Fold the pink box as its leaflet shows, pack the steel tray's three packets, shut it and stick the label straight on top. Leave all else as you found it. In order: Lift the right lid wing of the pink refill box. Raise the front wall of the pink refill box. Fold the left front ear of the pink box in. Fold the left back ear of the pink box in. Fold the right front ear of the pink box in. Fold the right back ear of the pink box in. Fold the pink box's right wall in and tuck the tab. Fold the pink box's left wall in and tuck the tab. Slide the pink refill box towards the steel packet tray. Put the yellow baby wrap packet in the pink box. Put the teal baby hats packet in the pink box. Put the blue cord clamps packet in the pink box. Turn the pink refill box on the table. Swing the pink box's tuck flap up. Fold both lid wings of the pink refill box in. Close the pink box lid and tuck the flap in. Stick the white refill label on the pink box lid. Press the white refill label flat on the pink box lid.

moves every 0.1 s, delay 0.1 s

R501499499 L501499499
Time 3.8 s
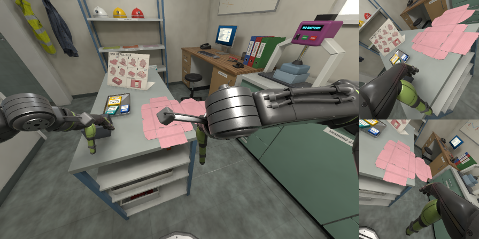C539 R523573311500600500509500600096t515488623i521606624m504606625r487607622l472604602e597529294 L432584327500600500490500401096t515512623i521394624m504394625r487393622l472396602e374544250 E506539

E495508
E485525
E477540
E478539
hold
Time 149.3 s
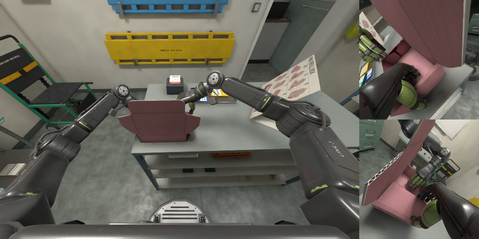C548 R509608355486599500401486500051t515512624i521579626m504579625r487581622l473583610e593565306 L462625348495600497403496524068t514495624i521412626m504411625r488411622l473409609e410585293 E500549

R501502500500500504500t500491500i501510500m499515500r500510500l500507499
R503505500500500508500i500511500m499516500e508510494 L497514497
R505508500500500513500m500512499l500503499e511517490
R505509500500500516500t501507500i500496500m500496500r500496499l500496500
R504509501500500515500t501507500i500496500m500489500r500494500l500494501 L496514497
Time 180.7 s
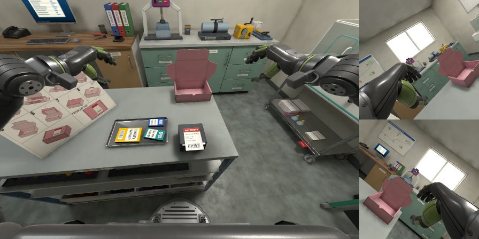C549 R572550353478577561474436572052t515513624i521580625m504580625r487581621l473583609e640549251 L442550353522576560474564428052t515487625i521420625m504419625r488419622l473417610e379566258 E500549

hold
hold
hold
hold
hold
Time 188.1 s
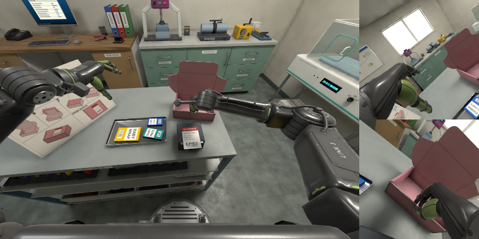C548 R524612365499599512494487599004t517538624i522559626m505557624r488555621l473553609e597566304 L441564351515586549479551417095t515508624i521400626m504396625r488396622l472398603e378567258 E500549

R517456494505498501500t499477500i499517499m500521501l499522501e520479492 L502546489483491503500
R527456491509496502500i499513499l499515500e533481482 L502547489483491503500
R535459489511494502500r500507500l500510499 L502546488484491503500
R538459488512494503500m499502500 L502546488484491503500
R538458488512494503500 L502545489484491503500
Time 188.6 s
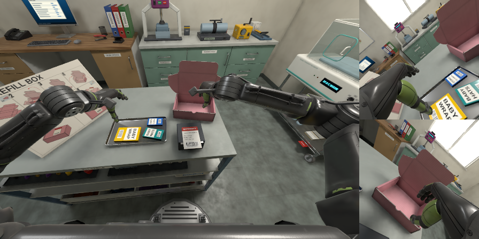C548 R536590362495596526488473596051t515514624i521580625m505580626r488579622l472581609e610556297 L441590344505597522493522403096t515511623i521396625m504396625r488395622l472397603e381573262 E500549

R537460488512494502500 L501544490485492503500
R538459489512494502500 L500535492488493503500
R538459489512494503500 L500521494492496502500
R538459488512494503500 L500509497496498501500
R537460488512494502500 L501502498
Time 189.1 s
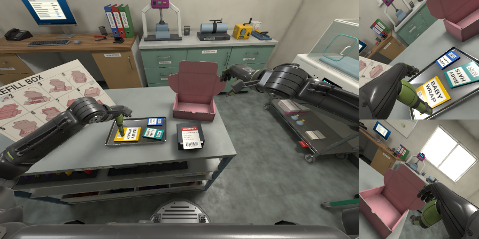C548 R556568357486588546479452585052t515513624i521581625m504580626r488581622l472583609e629551275 L440608340500600500504500400096t515511623i521396625m504396625r488395622l472397603e385580266 E500549

R535462489512494502500
R532465490511495502500 L500499499
R524473492508496502500
R513485496
R505494499502499501500
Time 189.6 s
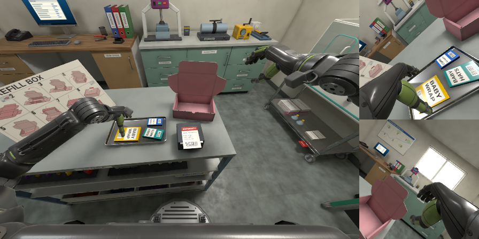C548 R571550353479577560474436573052t515513624i521581625m504580625r488581622l472583609e638549253 L440609340500600500504500400096t515511623i521396625m504396625r488395622l472397603e385581267 E500549

hold
R499499499500500500500
R499499498
hold
L499503503t500502500i500498500m500498500r500498500l500499499
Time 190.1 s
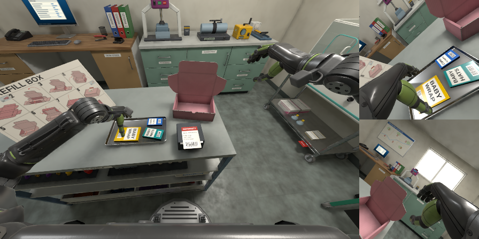C548 R572549353478576561474436572052t515513624i521581625m504580625r488581622l472583609e638549252 L441609340500600500504500400096t515511623i521396625m504396625r488395622l472397603e385581266 E500549

L498510510
L498518517
L498524523e509509507
L498525521e508508506
L498521514
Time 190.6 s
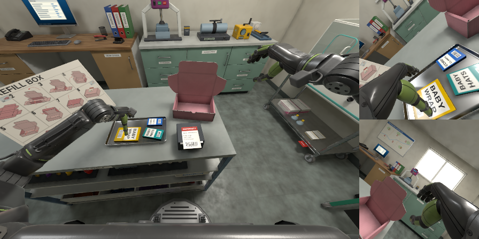C548 R572550353478576560474436572052t515513624i521581625m504580625r488581622l472583609e638549252 L440618348500600499504499400096t515512623i521396625m504394625r487393622l472396602e388584269 E500549

L499514506
L499506501
L500502499
hold
hold
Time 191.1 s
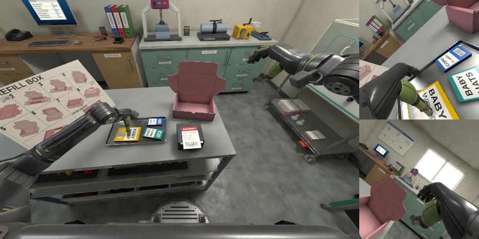C548 R572550353478576561474436572052t515513624i521581625m504580625r488581622l472583609e638549252 L439623351500600500504500400096t515512623i521396625m504394625r487393622l472396602e390586269 E500549

hold
L499501499m501499500
L499503499
L499504499
L500499499500500500500
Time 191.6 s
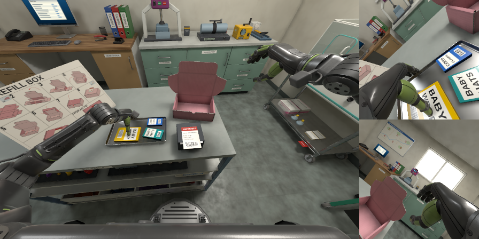C548 R572550353478576561474436572052t515513624i521581625m504580625r488581622l472583609e638549252 L439623351500600501504501400096t515513623i521396625m504394625r487393622l472396602e389587269 E500549

hold
hold
L499499499
hold
hold
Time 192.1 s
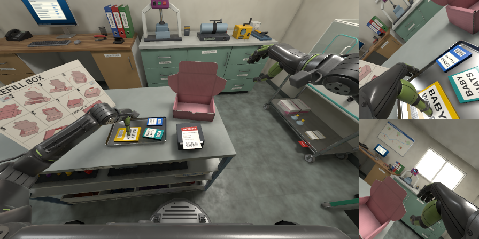C548 R572550353478577560474436572052t515513624i521581625m504580625r488581622l472583609e638549252 L439623351500600501504501400096t515513623i521396625m505393625r487393622l472396602e390587269 E500549

L499500500499500500500m499500500
L499501501
L500502504m499501500
L499502507
L499501509i500498499
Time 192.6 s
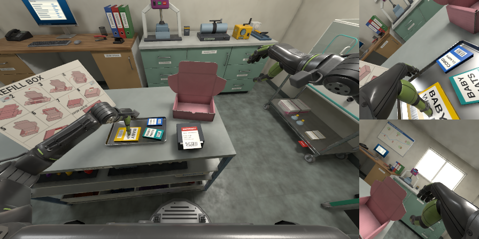C548 R572550353478576561474436572052t515513624i521581625m504580625r488581622l472583609e638549252 L439624353500600500504500400096t515513622i521395625m504393625r487393622l472396602e390587270 E500549

L500500509
L500497507t500497501
L499494503t500496501i500497499
L499488497i500497499
L500482490t500498501i500499500m500502500r500502500l500501501
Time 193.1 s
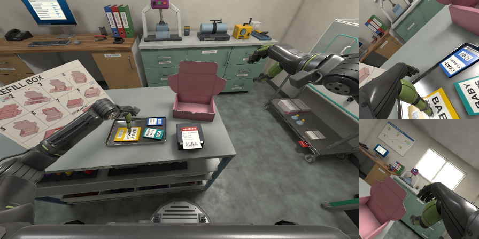C548 R572550353478577560474436572052t515513624i521581625m504580625r488581622l472583609e638549252 L439623356500600500504500400096t515512623i521396625m504394625r487393622l472396602e392587272 E500549

L500480480
L500482472
L500486472499500499500
L499490478
L499495488
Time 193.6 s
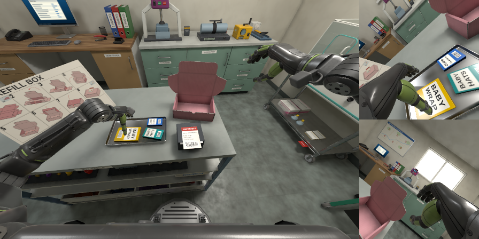C548 R572550353478576561474436572052t515513624i521581625m504580625r488581622l472583609e638549252 L439614345500600500504500400096t515510624i521396625m504395625r488395622l472397603e387583268 E500549

hold
L500499499
hold
L500500500t500502499i500498499m500498500r500498500l499499499
L500506506
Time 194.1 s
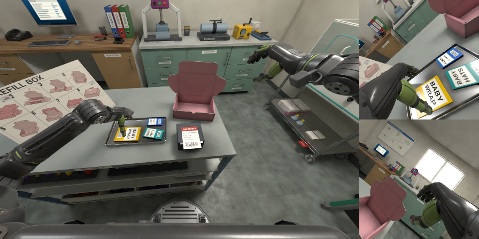C548 R572550353478577560474436572052t515513624i521581625m504580625r488581622l472583609e638549252 L439613343500600499504499400096t515510624i521396625m504395625r488395622l472397603e386582266 E500549

L500513513500501500500
L499519517l501501501
L499521516l501501501
L500517510
L500512503l500499499
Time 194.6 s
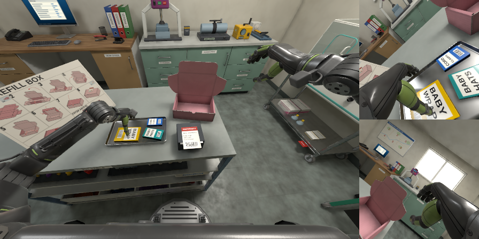C548 R572550353478577560474436572052t515513624i521581625m504580625r488581622l472583609e638549252 L439622350500600499503499400096t515512623i521394624m504394625r487393622l472397603e389586269 E500549

L499507499
L499507498l499498499
Lm501500501
L499506499498501500500
hold
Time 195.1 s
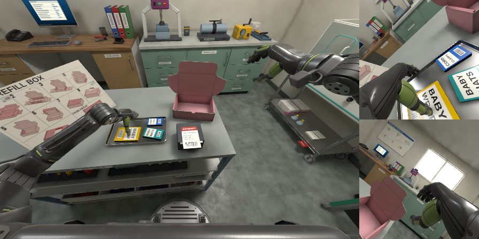C548 R572550353478576561474435572052t515513624i521581625m504580625r488581622l472583609e638549252 L439624352500600501503501400096t515512623i521394624m504394625r487393622l472396602e389587269 E500549

Lm501499501
hold
Lt499499500
Lm501498501
L499506498498500500500
L499506498499500500500t499498500
L499505498501500500500m501499501
L499504498502500500500t499495501m500501501
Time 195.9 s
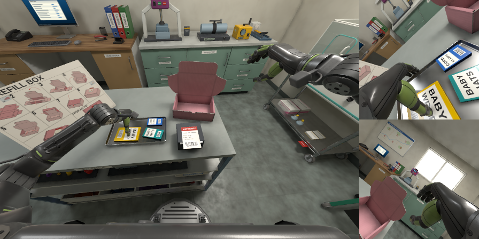C548 R572550353478576561474436572052t515513624i521581625m504580625r488581622l472583609e638549252 L439624352500600502503502400096t515513622i521394624m504391625r487393622l472395602e389587269 E500549

L499504501502500500500
L499504505502500500500m500502500
L499504509t500494501m500502500
L498504511
L499504510m500500499
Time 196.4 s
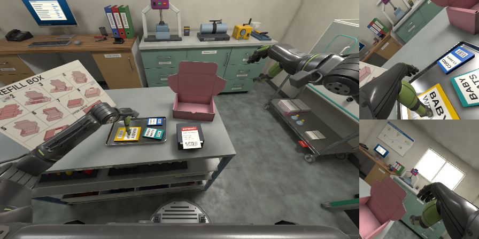C548 R572550353478576561474435572052t515513624i521581625m504580625r488581622l472583609e638549252 L439624354500600503503503400096t515514622i521394624m504393626r487393622l472395602e390588270 E500549

L499504508
L499500505
L498494501t500492502i500503501m500503500r500503500l500502501
L499486494t500494502i500502501m500502500r500502500
L500479484500500500500t500499501e490488495
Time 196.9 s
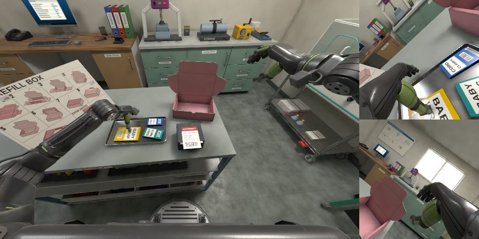C548 R572550353478577560474436572052t515513624i521581625m504580625r488581622l472583609e638549252 L439622357500600503503503400096t515507623i521396624m504395625r488395622l472397603e392588271 E500549

L500478475498500500500t500503500
L500480471497500500500
L500485476497500500500t500503500
L500491486
L500496493
